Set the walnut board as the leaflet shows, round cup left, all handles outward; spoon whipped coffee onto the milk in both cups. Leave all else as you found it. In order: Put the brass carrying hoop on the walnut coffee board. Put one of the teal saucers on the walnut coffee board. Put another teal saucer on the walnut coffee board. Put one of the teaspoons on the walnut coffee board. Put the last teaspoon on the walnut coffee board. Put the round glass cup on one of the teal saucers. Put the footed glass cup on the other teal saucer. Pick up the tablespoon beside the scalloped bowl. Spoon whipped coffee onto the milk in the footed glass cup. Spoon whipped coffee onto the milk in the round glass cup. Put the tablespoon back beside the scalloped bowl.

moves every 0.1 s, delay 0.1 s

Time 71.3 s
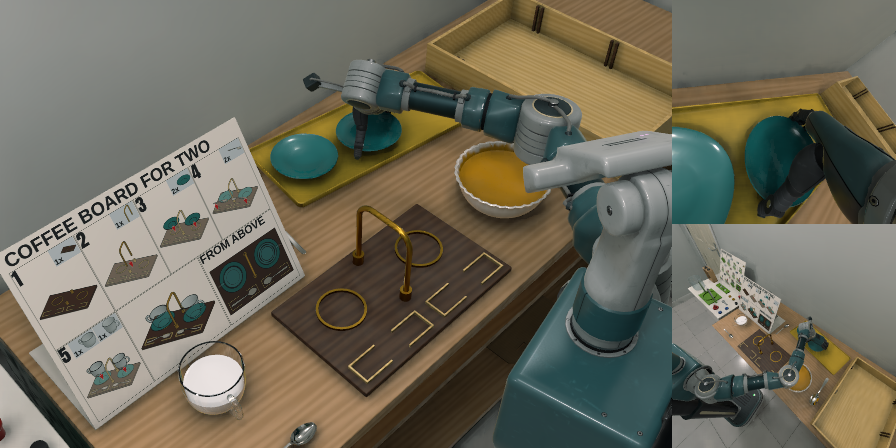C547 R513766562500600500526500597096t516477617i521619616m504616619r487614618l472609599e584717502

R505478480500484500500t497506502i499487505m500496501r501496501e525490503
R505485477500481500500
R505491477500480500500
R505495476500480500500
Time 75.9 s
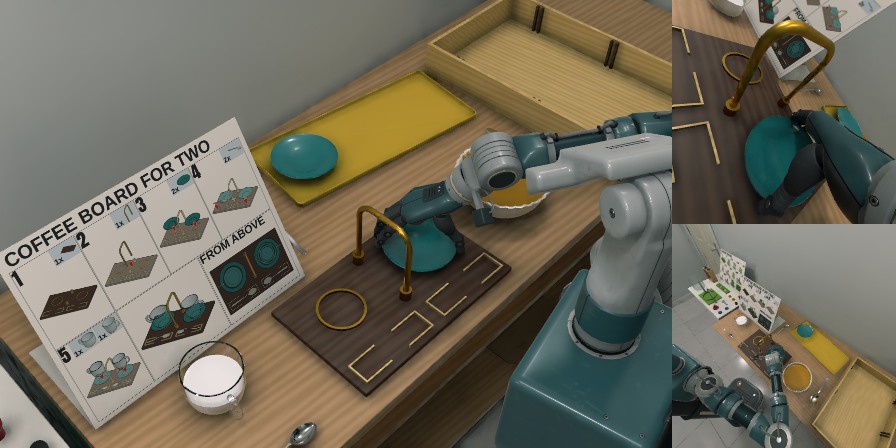C547 R534767485500600500401500512096t516478617i521619617m504616620r488613618l472609599e640709490

Rt499500500i500501500m500501500r500501500
Rt500500499i500501499m500502499r500502499l500501499
Rt502499499i500501499m500502498r500502498l500502498
Rt500498498i500501498m500502497r500502498l500504497
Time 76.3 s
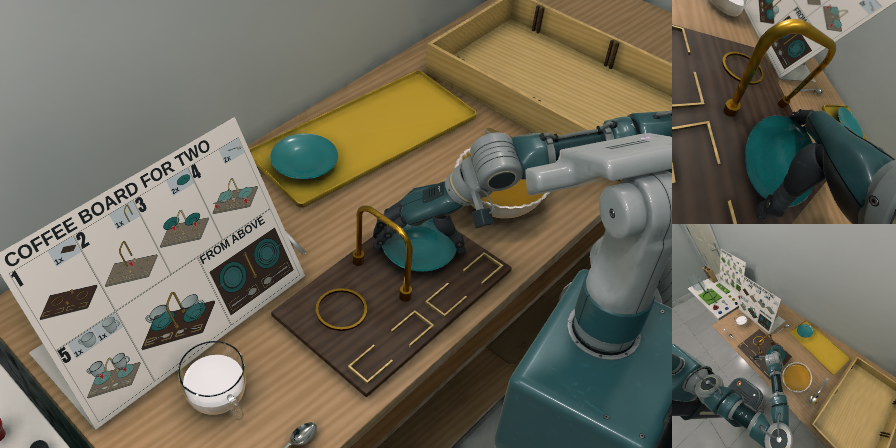C547 R534768485500600500401500512096t516476617i522621616m505618619r487615617l472609599e640709490

R499499499t499495497i500504496m500505495r501503497l501504497
Rt498492494i500506494m500508494r500510492l499513488
Rt498492492i500504496r500508494l499510491
Rt499496496r500507495
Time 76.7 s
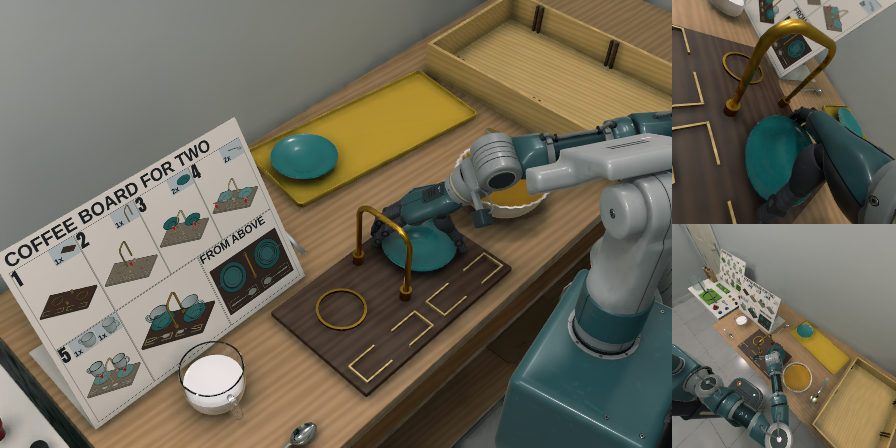C547 R534768485500600500401500512096t516471613i522625612m505623614r488620613l473613596e639709490

Rl499504496
Rt501501502i499499501
hold
Rl500501499
hold
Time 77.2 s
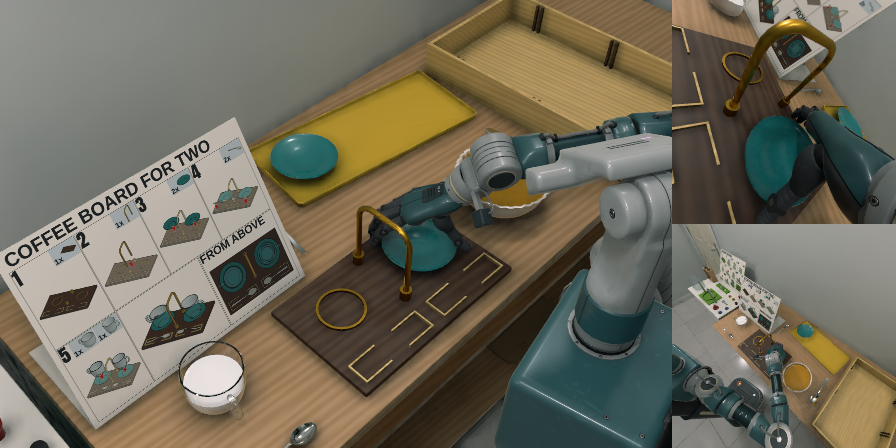C547 R534768485500600500401500512096t515467610i521626611m505626612r488626608l470622587e639709490

R500498499t500498497i500503497m499502497r500503497l499502497
R498488502500503500500t500497496i500504496m499504496r500505496l499503496
R494478506500506500500
R488475513500512500500r500502498
R483479519500517500500
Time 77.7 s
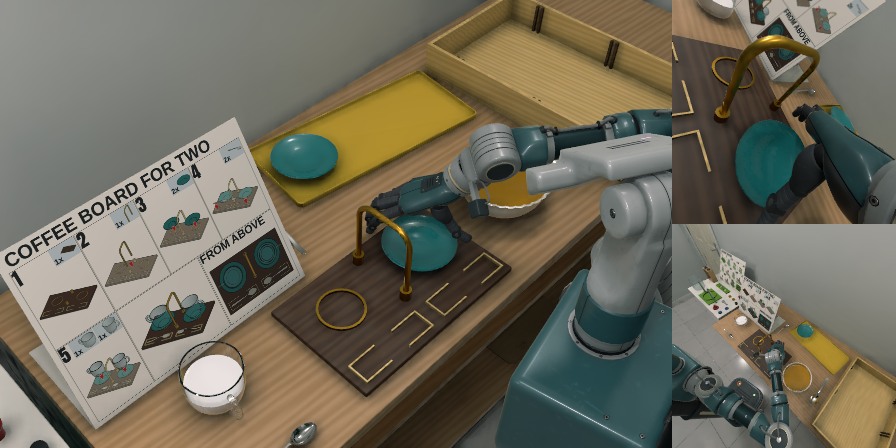C547 R532762487500600500402500517096t516464607i521629607m504630608r488631605l470623586e639709490

R481484522500519500500e480501512
R480489524500520500500e477500512
R479492524500520500500
R478495524500520500500
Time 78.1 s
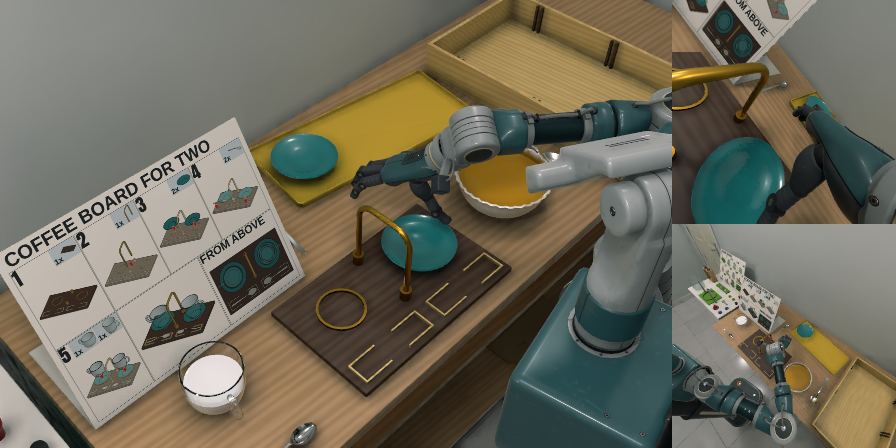C547 R524756497500600500410500544096t516464606i521630607m504630608r488631604l470624585e630710495

R477497525500520500500
R476499527500520500500
R474500528501520500500
R472501530501519500500
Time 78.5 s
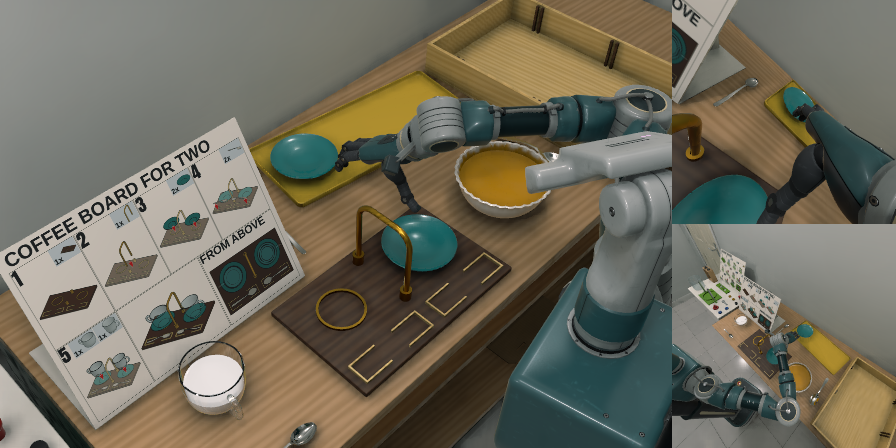C547 R515755509500600499427501568096t516464606i521630607m504630608r488631604l470624585e618712500

R468503533501519500500e460502507
R465504536500520500500
R464504536500520500500
R465503535501520500500
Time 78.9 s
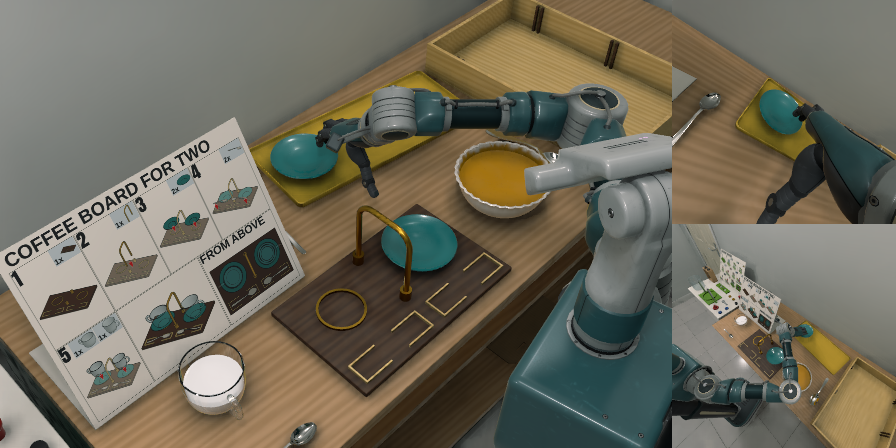C547 R501756523500600499448501586096t516464606i521630607m504630608r488631604l470624585e601713503

R469502533501520500500
R471501531501520500500
R474503529501520500500
R475505526501518500500
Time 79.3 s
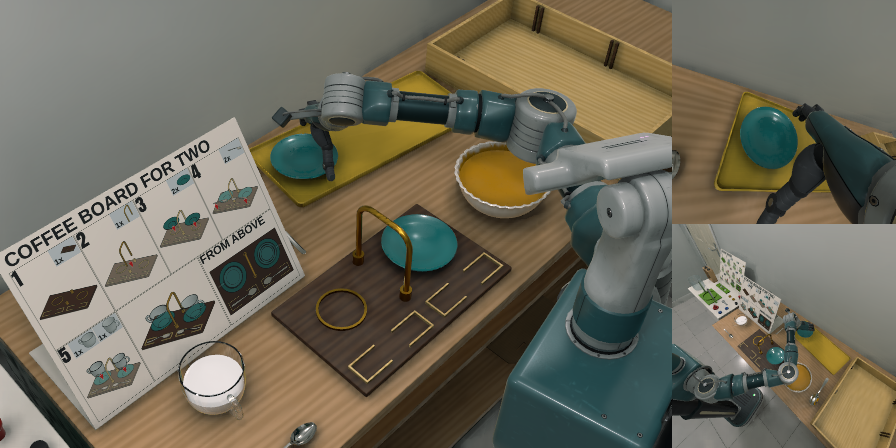C547 R488757537500600499475501597096t516464606i521630607m504630608r488631604l470624585e580715502

R482509520501514500500
R488511512501509500500
R496508506501505500500
R499502501
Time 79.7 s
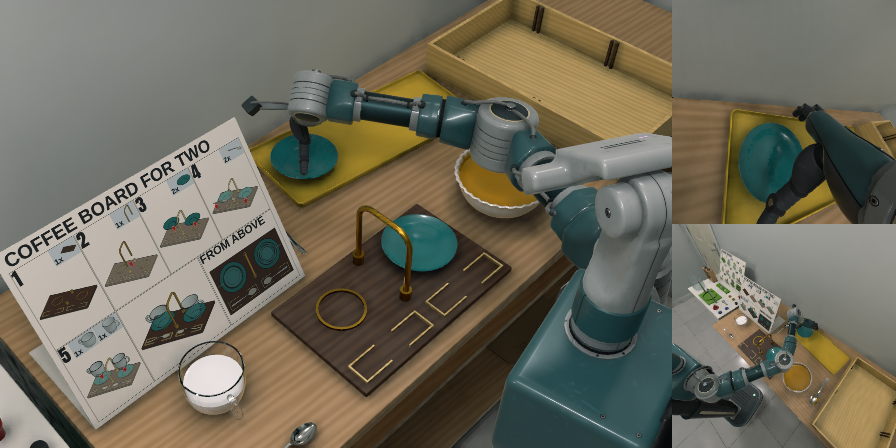C547 R481761545500600500493500600096t516464606i521630607m504630608r488631604l470624585e565716498

hold
hold
hold
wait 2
R501509498e500502499
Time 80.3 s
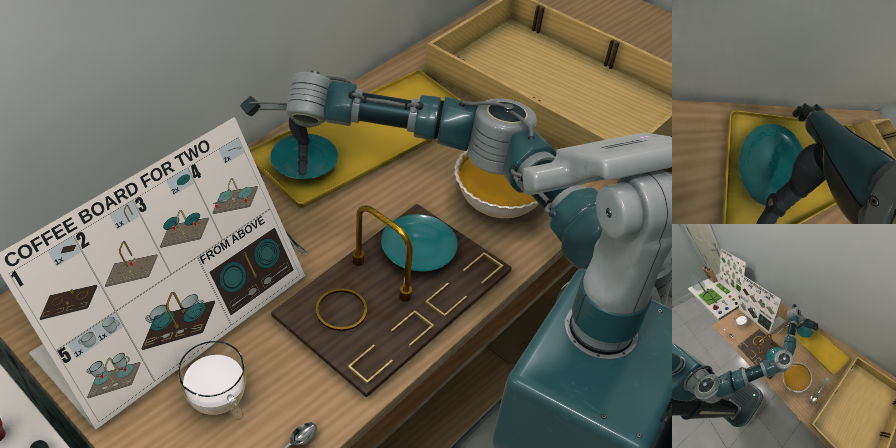C547 R481761545500600500494500600096t516464606i521630607m504630608r488631604l470624585e564716497

R501518497e500505499
R501521498
R501516498
R501508498
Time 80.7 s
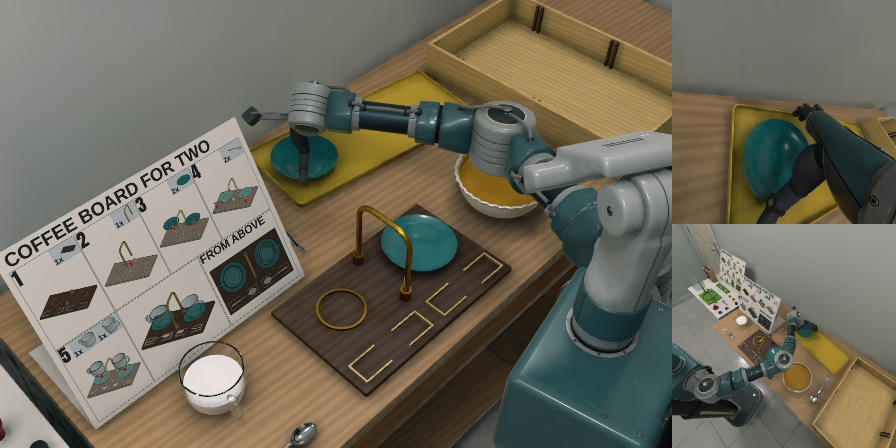C547 R481767545500600500494500600096t516464606i521630607m504630608r488631604l470624585e565718497

hold
R500499499
hold
Rt500502503i500497503m500497503r500497503l501497504
Rt500508507i500492507m500492507r500492507l502492509
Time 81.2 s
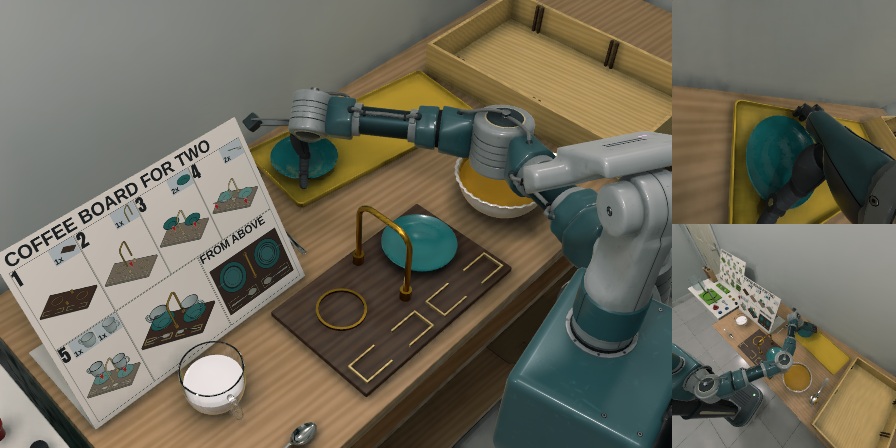C547 R481769545500600500494500600096t516464606i521629607m504630608r488631604l470623585e565719497

Rt500511509i500489510m500488510r500488510l502489511
Rt500511508i500488509m500488509r500488509l501490509
Rt500500501i500493506m500494505r500494505l500499501
Rt500499498i500498499m500503497r500498501
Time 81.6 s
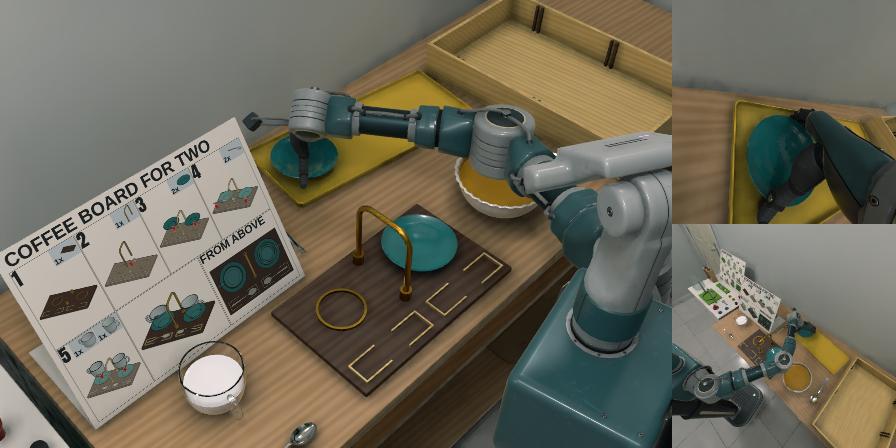C547 R481769545500600500494500600096t515471614i521622615m504618618r488618615l472612597e565719497

Rt500500498i500498499
Rt500505502i500495502m500499500r500498501l500499500
Rt500509506r500496503l500496503
Rr500496503
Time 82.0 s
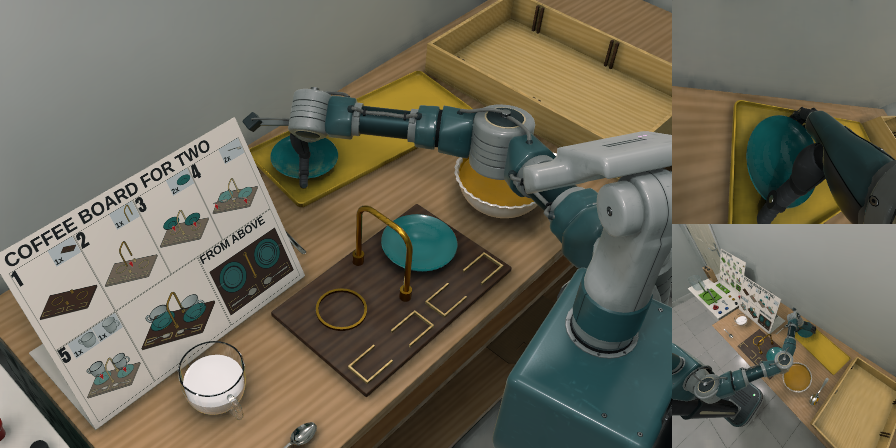C547 R481769545500600500494500600096t515470612i521620615m504620617r488617616l472613596e565719497

Rt500506504
Ri499494503
Rt500505502i499493503m500499500
R501498498t499506502i499491504m500497501r500497501l500498501
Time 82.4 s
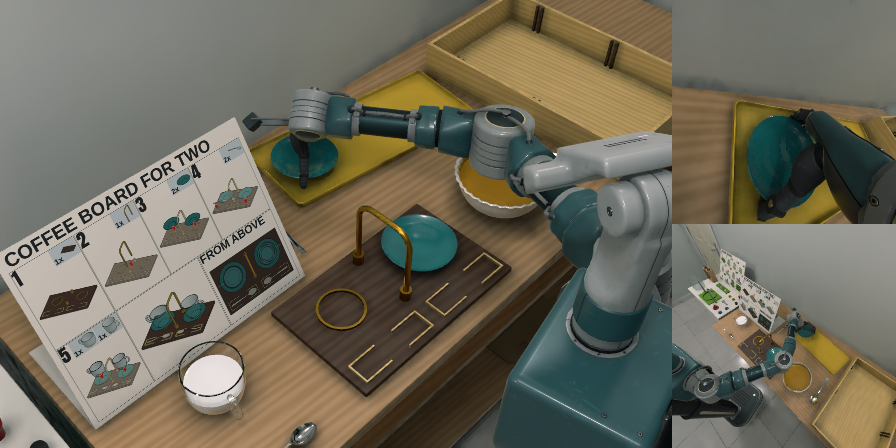C547 R481769545500600500494500600096t516475616i521620616m504617618r487615617l472610598e565719497

R501489497t499506502i500490505m500497502
R502478495t498505502i500489505m500497502r501496502
R504464488500499500500
R508457480500498500500t497506502i499488505m501496501r501495502
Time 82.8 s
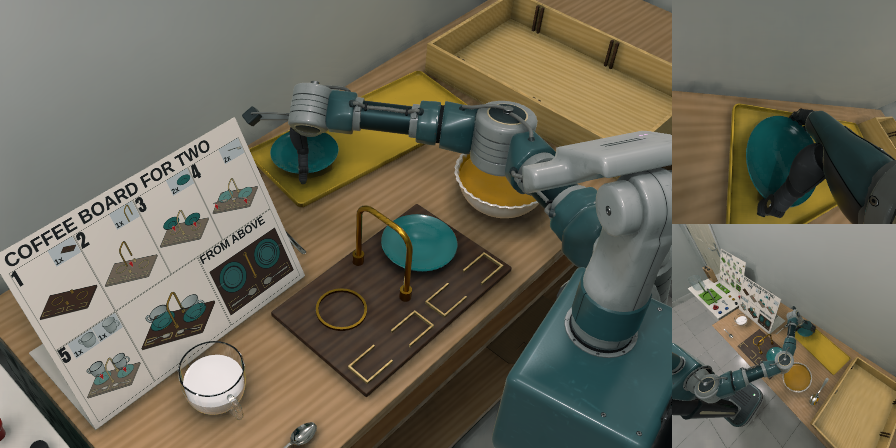C547 R482764544500600500494500600096t517478617i522620616m504616619r487615617l472608599e565717497

R511455470500497500500t497507502r501494502
R513459462500497500500e517483506
R513463456500496500500i498487505m500496501
R513466453499495500500
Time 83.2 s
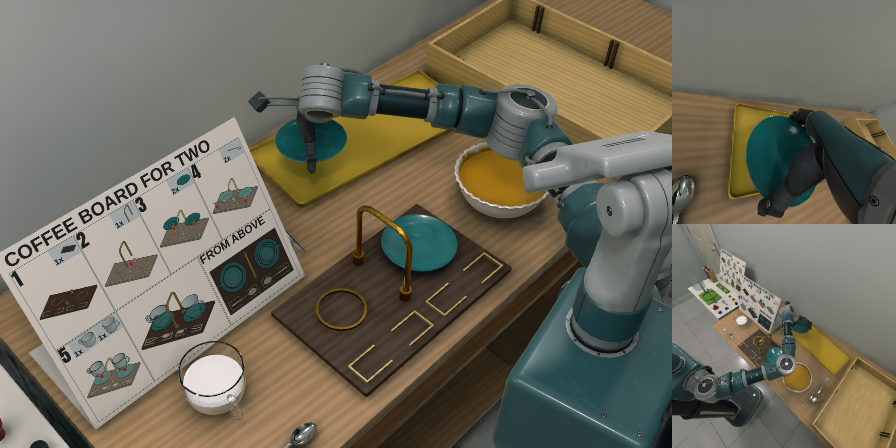C547 R486747532500600501490499599096t516478617i522620616m504616620r487615618l472608599e572711500

R512470450499495499500
R510473448499494499500t496505502i499489505r502494502
R505476446500493499500
R501477445500493500500i499488506m501495502e493488498
